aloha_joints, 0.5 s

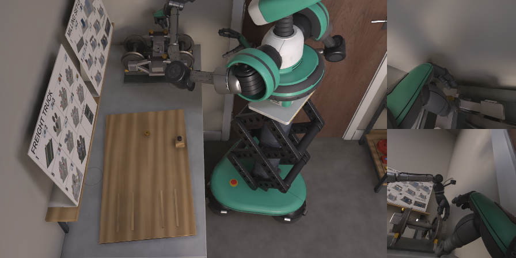R joints -29 34 -13 126 11 37 26, 362 -98 91, 70 69 -15, 29 -9 95, 96, tips 15 -12 123, 21 106 124, 4 106 125, -13 107 122, -28 104 102. L joints 75 18 -55 83 43 -83 34, 614 14 144, 0 0 -100, -96 28 0, 28, tips 15 -25 124, 23 -67 125, 6 -69 125, -10 -40 66, -22 -39 59. Torso joints 253. Base. Camera -401 1117 1299, 37 -48 -79, -79 -61 -1
[1.307, 0.316, -0.962, 1.453, 0.747, -1.444, 0.595, 0.29, 0.015, -0.025, 0.124, 0.023, -0.067, 0.125, 0.006, -0.069, 0.125, -0.010, -0.040, 0.066, -0.022, -0.039, 0.059, -0.514, 0.602, -0.228, 2.192, 0.192, 0.644, 0.445, 1.00, 0.015, -0.012, 0.123, 0.021, 0.106, 0.124, 0.004, 0.106, 0.125, -0.013, 0.107, 0.122, -0.028, 0.104, 0.102, 0.253, 0.000, 0.000, 0.000]

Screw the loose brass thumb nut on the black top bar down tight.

[1.301, 0.396, -0.948, 1.472, 0.794, -1.415, 0.549, 0.30, 0.014, -0.025, 0.125, 0.023, -0.068, 0.125, 0.007, -0.069, 0.126, -0.010, -0.040, 0.065, -0.021, -0.039, 0.059, -0.509, 0.599, -0.233, 2.193, 0.189, 0.636, 0.443, 1.00, 0.015, -0.012, 0.123, 0.021, 0.106, 0.124, 0.004, 0.106, 0.125, -0.013, 0.107, 0.122, -0.028, 0.104, 0.102, 0.252, 0.000, 0.000, -0.001]
